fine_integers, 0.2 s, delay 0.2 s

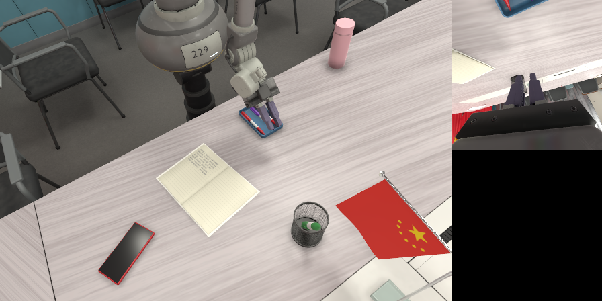R 507 24 127, 68 1 -73, 11 99 11, 16. Camera 955 -345 762, -56 25 -79, 53 84 -11
50732,2355,12667,1803,23857,819,1565

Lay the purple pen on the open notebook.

40117,6149,8736,1154,26181,2361,1565
